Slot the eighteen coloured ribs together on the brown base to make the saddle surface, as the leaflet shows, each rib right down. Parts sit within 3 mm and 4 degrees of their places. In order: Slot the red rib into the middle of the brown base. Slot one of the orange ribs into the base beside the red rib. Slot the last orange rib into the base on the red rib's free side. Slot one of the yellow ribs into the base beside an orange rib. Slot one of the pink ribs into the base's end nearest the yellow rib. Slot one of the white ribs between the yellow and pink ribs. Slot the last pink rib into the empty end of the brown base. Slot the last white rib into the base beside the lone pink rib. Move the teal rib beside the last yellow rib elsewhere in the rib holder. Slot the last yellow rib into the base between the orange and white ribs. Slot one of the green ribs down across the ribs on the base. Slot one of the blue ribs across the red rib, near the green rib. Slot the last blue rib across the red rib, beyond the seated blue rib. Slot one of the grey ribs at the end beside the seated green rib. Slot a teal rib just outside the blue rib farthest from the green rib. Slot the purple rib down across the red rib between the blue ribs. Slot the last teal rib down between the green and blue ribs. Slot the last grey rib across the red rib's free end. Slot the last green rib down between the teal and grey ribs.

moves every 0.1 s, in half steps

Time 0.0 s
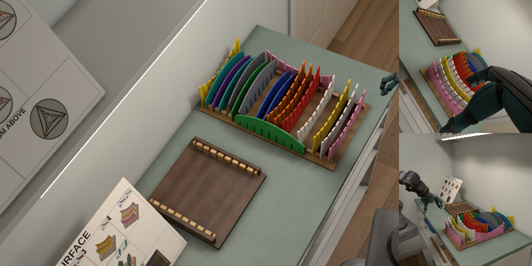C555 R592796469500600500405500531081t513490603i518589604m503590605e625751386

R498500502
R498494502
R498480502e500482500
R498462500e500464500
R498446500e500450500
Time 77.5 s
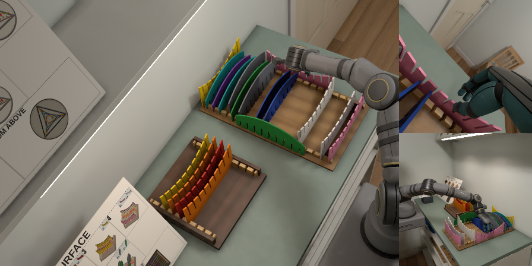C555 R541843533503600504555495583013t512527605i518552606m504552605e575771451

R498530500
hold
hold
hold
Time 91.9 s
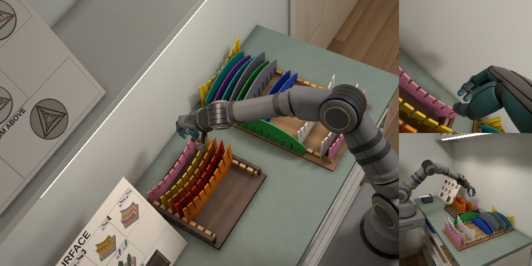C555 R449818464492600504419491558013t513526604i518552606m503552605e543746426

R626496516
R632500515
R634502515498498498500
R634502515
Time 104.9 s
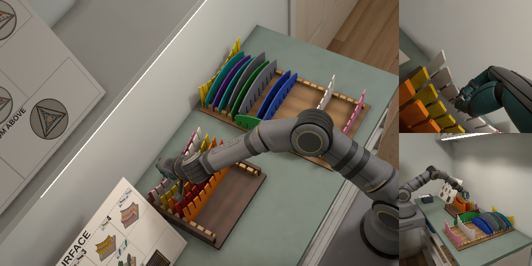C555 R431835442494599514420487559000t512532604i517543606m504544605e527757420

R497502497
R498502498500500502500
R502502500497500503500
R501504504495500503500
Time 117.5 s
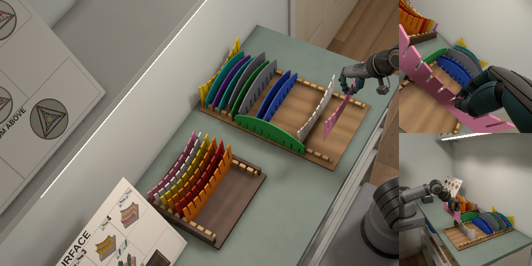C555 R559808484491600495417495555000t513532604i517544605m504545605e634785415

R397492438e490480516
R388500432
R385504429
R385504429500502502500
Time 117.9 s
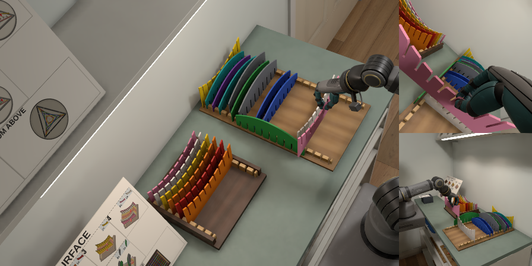C555 R540808472492600495417496556000t513532604i517544605m504545605e632780419

R385504429e464452541
R385504429
R383504429
R385504429
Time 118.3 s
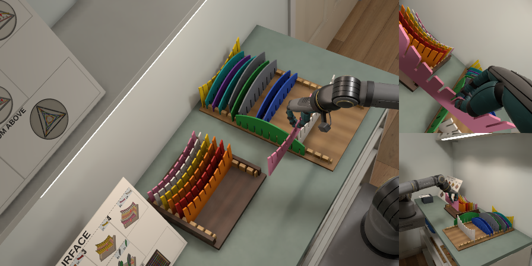C555 R520809459491599495418495556000t513532604i517544605m504545605e624770427

R385502429e418438554
R385502427e407438551
R385502429e394440546
R386502430500502502500e385442538
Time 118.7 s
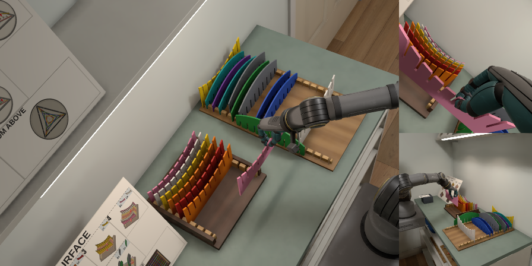C555 R500809446491600495417495556000t513532604i517544605m504545605e608759435

R397502438
R412502446
R429506458
R442508465
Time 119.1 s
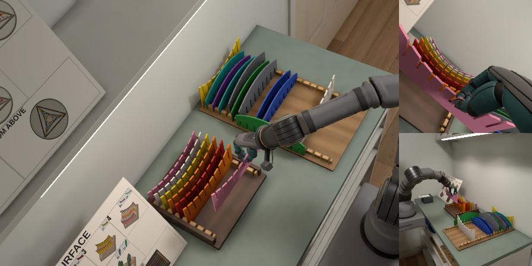C555 R485810437491599495418495557000t513532604i517544605m504545605e590751439

R457516474
R469522481500500500500
R482518490
hold
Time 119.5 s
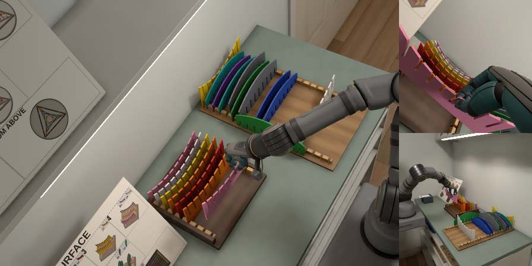C555 R480813433491599495418495557000t513532604i517544605m504545605e582749440

R498502502
hold
hold
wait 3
R502500500
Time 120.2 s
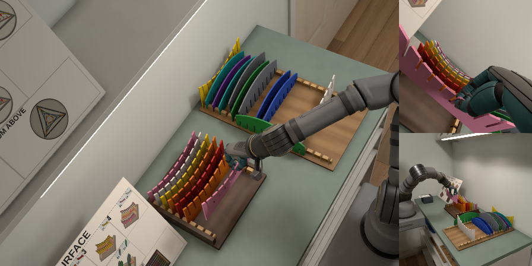C555 R480813433491599495418495557000t513532604i517544605m504545605e581749440

hold
hold
hold
R498514500502500502500
R498532498503500505500
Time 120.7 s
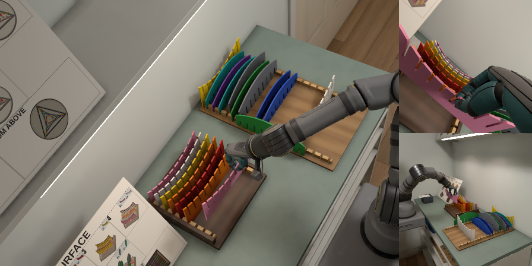C555 R480814433491599495418495557000t513532604i517544605m504545605e582749440

R498552498505500505500e484508507
R498564498e479516514
R498576500503500503500e473524519
R498580500e472530523
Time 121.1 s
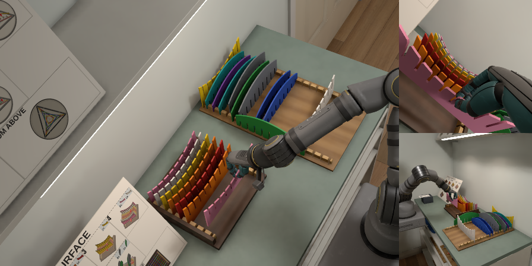C555 R480825433488599498418492557000t512532604i517544605m504545605e578751442

R500572500e474532523
R500556500
R500532500
R500514500
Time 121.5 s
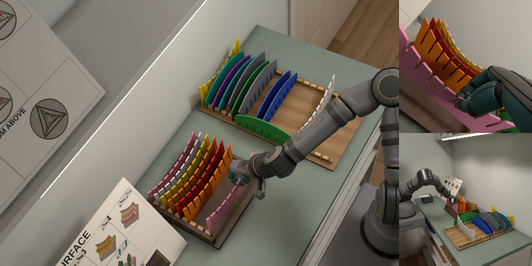C555 R479835433488599498418491557000t512532604i517544605m504545605e574756445

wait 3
R500500502
hold
R500504502502500500500
R500508500
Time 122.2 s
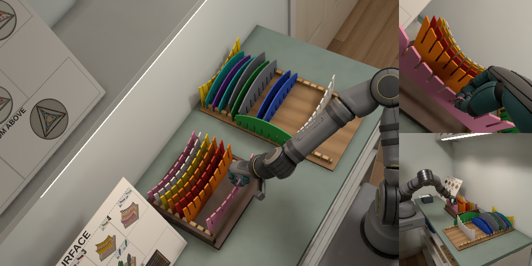C555 R479836433488599499418491557000t512532604i517544605m504545605e574756445

R500510500
R500510500
R500510502
R502510502498500502500
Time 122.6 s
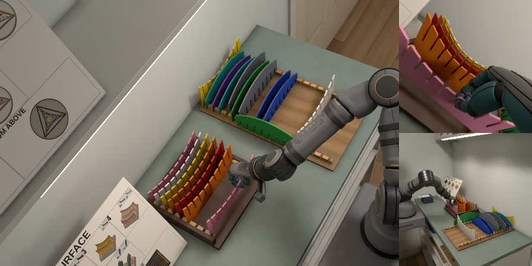C555 R479838433488599499418490557000t512532604i517544605m504545605e573758446

R503506505
R503504505
R502502502502500498500
R500504500505500497500
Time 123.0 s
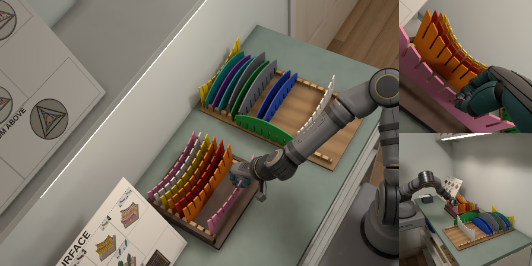C555 R480839434487599499418490557000t512532604i517544605m504545605e574758446

R498504500505500497500
R498504500505500497500
R498504500
R500504498
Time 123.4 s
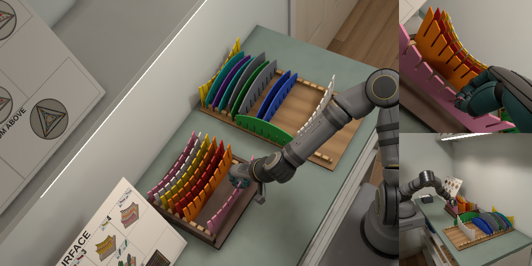C555 R480840433489599502418490556000t512532604i517544605m504545605e572758446

hold
R500502500
hold
hold
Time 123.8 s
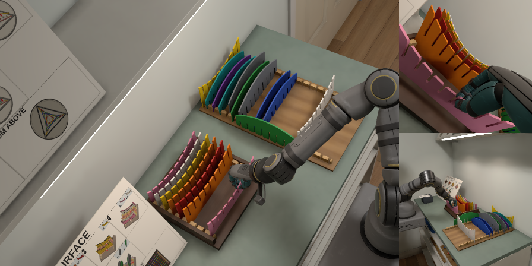C555 R480840433489599502418490557000t512532604i517544605m504545605e571759446

hold
R500502500
R500506502
R500512502
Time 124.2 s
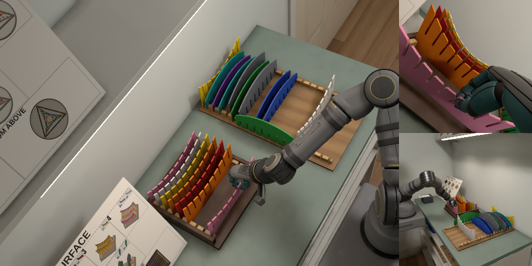C555 R480841433489599502418490556000t513532604i517544605m504545605e571759446

R500514502
R500514500
R500512500
R500512500
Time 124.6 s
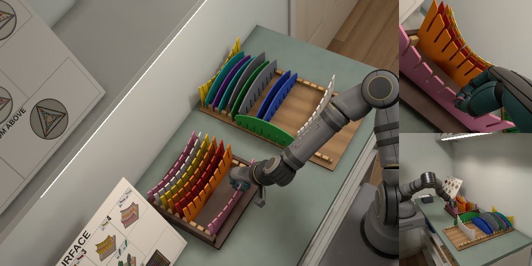C555 R480844433489599502418490556000t512532604i517544605m504545605e570761447

R500512502
R500510502t500505498i500496498m500498499
Rt499500500i500499500m500499500
Rt500499500i500501500m500501500
R500502500t500499500i500502500m500502500
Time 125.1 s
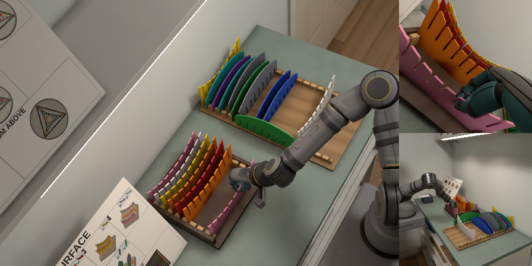C555 R480845433489599502418490556002t512531604i517545606m504545605e570762448

Rt500498500i500502500m500503500
Rt500497500i500503500m500503500
Rt500497500i500503500m500503500
Ri500505500m500504500
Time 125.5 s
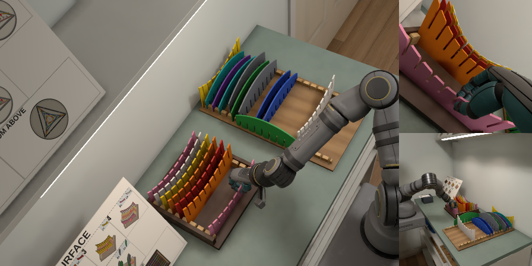C555 R480845433489599502418490557008t512528604i517548605m504549605e570762448

hold
hold
hold
hold
R500482500
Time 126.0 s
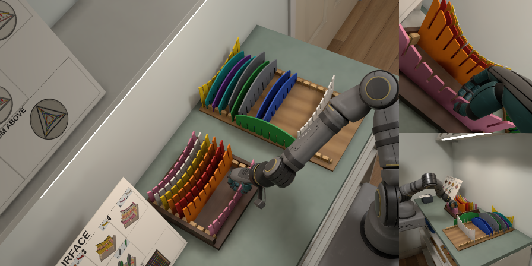C555 R480845433489599502418490556012t512527604i518552605m504552605e570762448

R500462500
R500434502
R500414502
R503402503
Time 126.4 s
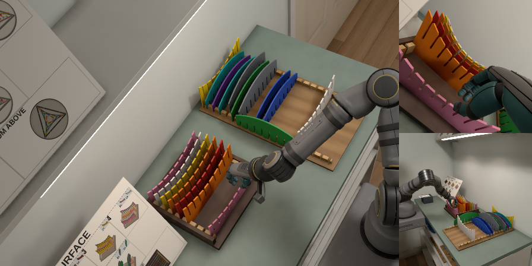C555 R480836434489599502418490557012t512527604i518552605m504552605e573755445

R508400508e547452463
R525414524500500498500e562468469
R544434542
R564462561
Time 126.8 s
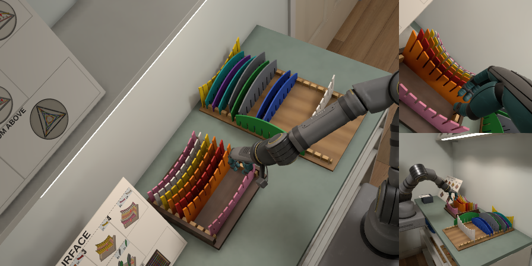C555 R483820437489599502418490557012t512527604i518552605m504552605e583749439

R578482575500498498500
R586494583499498496500
R591498588
R593500588501500496500e592536475
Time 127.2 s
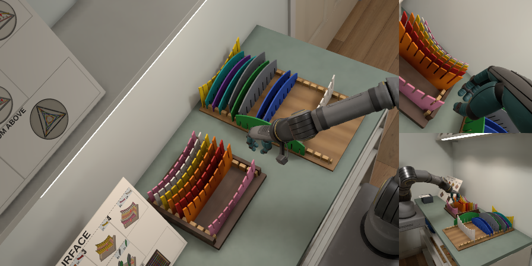C555 R498818451491600502417492556012t512527604i518552605m504552605e600751435

R595500589501500496500
R595500589
R595500591501500494500
R593500590e558550478
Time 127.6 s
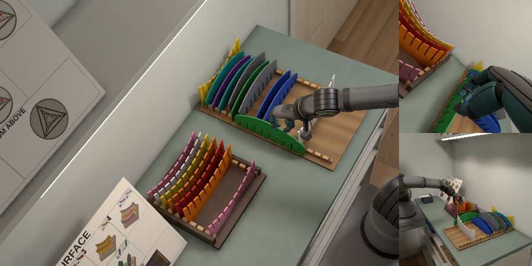C555 R514818466493600502417493556012t512527604i518552605m504552605e615758430

R591502590501498494500
R588510585
R580520575
R561546557501500496500
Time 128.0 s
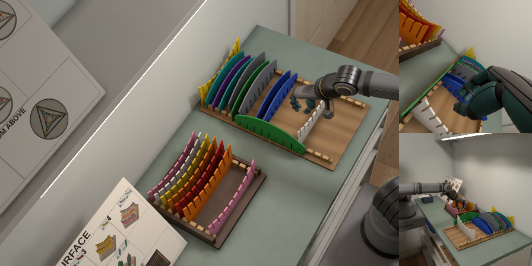C555 R530819481495600502417494555012t512527604i518552605m504552605e622767427

R542570540e514536503
R521574523e506534510
R508560510
R502536502
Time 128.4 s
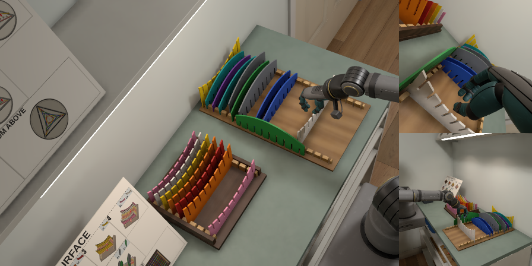C555 R536831487496600502417495555012t512527604i518552605m504552605e624773428

hold
hold
hold
hold
R498514502
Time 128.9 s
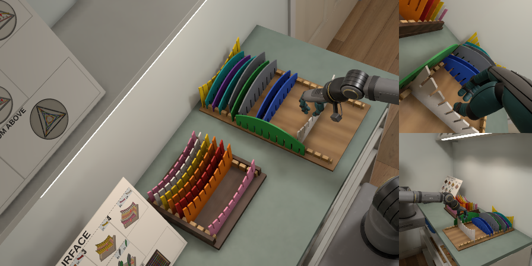C555 R536833487496600503417495555012t512527604i518552605m504552605e624774429

R498530502
R498544502
R498548500
R498542500
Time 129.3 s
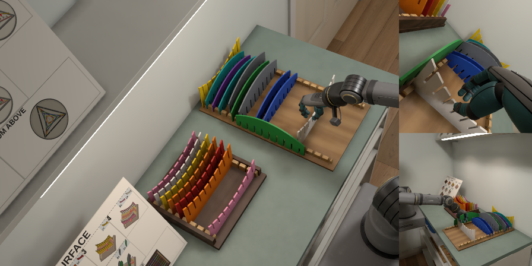C555 R536839487496600503417495555012t512527604i518552605m504552605e623775430

R498532500
R498518502
hold
hold
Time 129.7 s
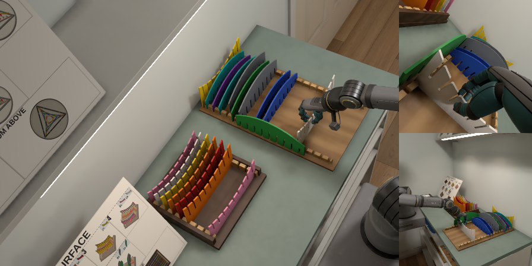C555 R536844487496600503417495555012t512527604i518552605m504552605e623776431

Rt501501501i500497500m500497500
Rt501504501i500495500m500495500
Ri500494500m500495500
Rt500506500i500494500m500495500
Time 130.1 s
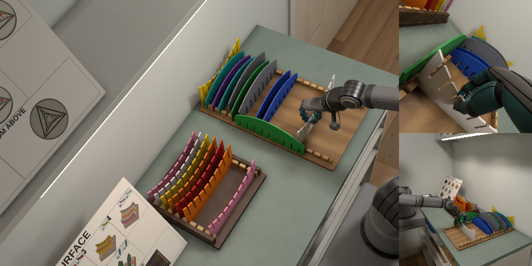C555 R536844487496600503417495555005t513530605i518548606m504548605e623776431

Rt500506500i500494500m500495500
Rt500504500m500497500
Rt500506498i500496498m500499499
Rt501511495i499494497m500498498
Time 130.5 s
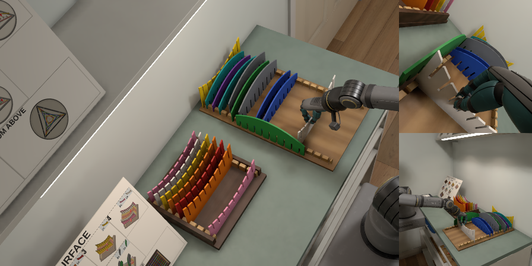C555 R536843487496600503417495555001t513531606i518544606m504545606e623776431

Rt501514494i499492496m500497497
hold
Ri500490496m500495498
hold
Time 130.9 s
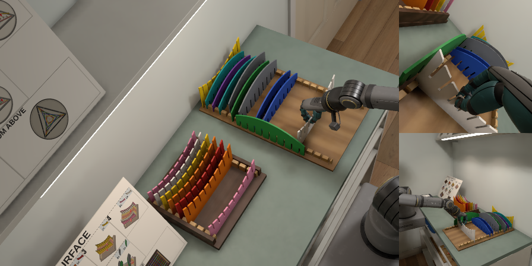C555 R536844487496600503417495555000t513533604i518545605m503545605e623776431

hold
R500490500505500497500
R500480502508500493500
R502464502510500492500e500476492
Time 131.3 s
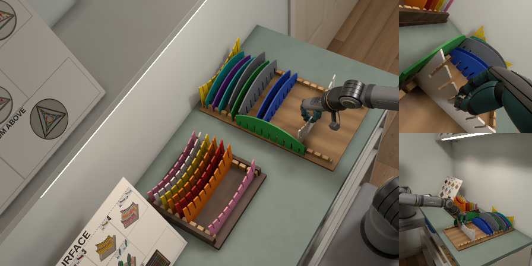C555 R536842487497600505417495555000t513532605i519544605m503545605e623774431

R502448502510500492500e501474488
R501422504509500496500e504470480
R499398504e503466478
R499382504504500499500e503466478
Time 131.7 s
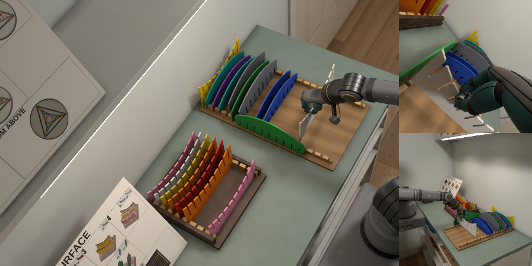C555 R536830488501599510417495555000t513532605i519544605m503545605e623769428

R498376502503500497500e498466483
R488384491
R474400478
R452430459
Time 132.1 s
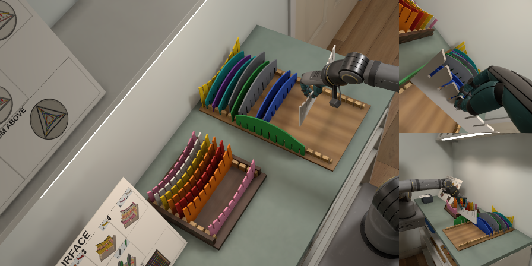C555 R535810486502599512417495555000t513532605i519544605m503545605e622763425

R431460440502500500500
R414484424e462452504
R406496416e453450508
R401502412500500500500e442448514
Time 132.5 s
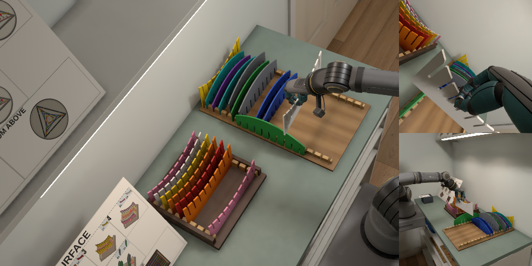C555 R522804474502599513417495555000t513532605i519544605m503545605e616754425

R401504410t502514496e431446513
R401504410e422446511
R401504410e415448506
R401504410e407450502
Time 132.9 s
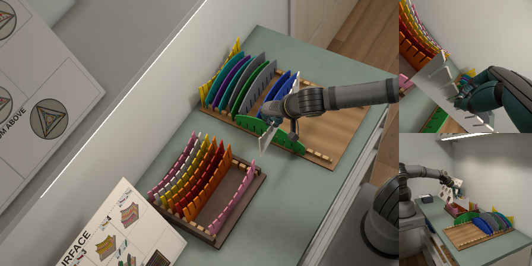C555 R504805459503599512417495555000t513532605i519544605m503545605e602745427

R401502410500502502500e400452496
R401502410
R401502410
R401502410
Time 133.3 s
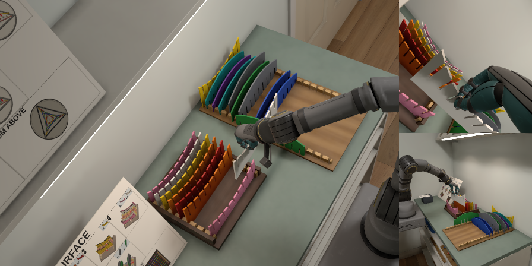C555 R487806442502599512417495556000t513532605i519544605m503545605e584736425

R403502413e393480476
R413500421500500500500e403490483
R427502433e419500488
R441504444e432506493
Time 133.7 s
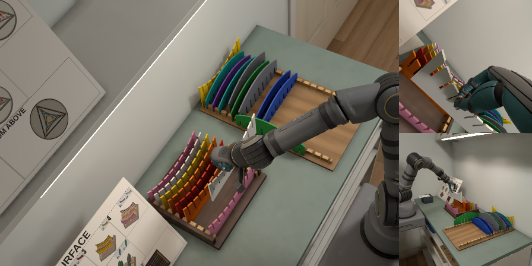C555 R472806428503599512418495556000t513532605i519544605m503545605e567734422

R451510454
R462516467
R472522477
R486518489
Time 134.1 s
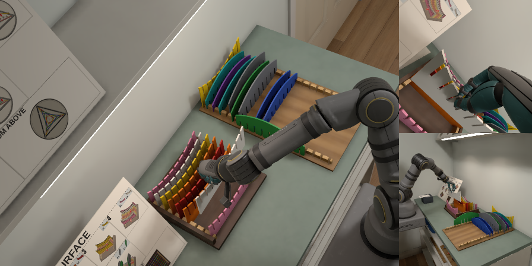C555 R464809421503599512417495556000t513532605i519544605m503545605e558736422

R495510495
hold
hold
R500514502500502498500
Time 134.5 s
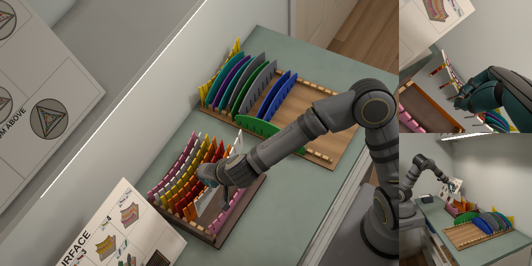C555 R463810420502599512417495556000t513532605i519544605m503545605e556736422

R498530502499504496500
R498552502499504494500
R498564502499504496500
R500576502e465530519
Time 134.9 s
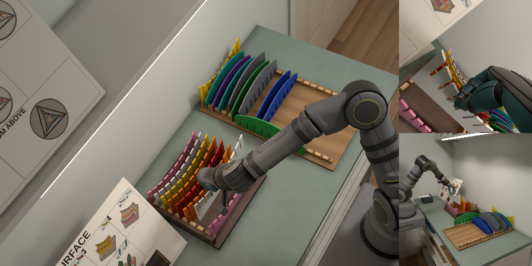C555 R463818420505599512419498558000t513532605i519544605m503545605e552739423

R502578502
R502570502t502515494m501495497
R502554502
R500532500
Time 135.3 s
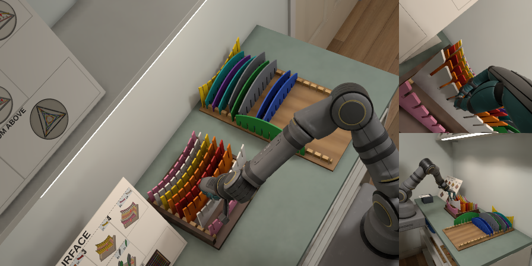C555 R463830421506599512419498558000t514533605i519544605m504545605e547744426

hold
R500504500
hold
hold
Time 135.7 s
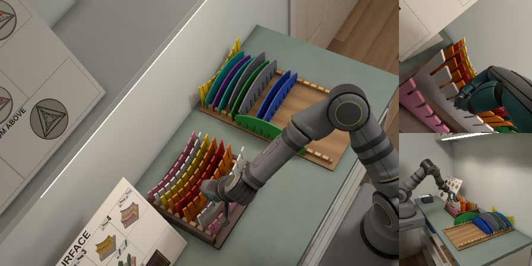C555 R463832421506599512419498558000t514533605i519544605m504545605e546745426

hold
R502498502498502500500
R501500504
R501504504
R502508502
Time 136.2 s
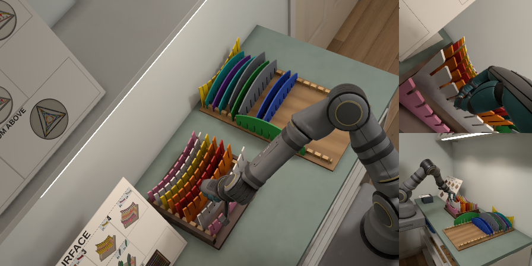C555 R463833421506599511419498559000t514533605i519544605m504545605e546745426

R502510500
R502510500
R500508500500500498500
R498508500
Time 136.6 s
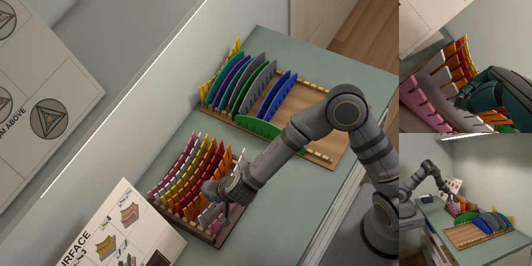C555 R464835421506599511419499559000t514533605i519544605m504545605e545745427

R497506497
R497504497
R500502500498500502500
R502504502495500503500
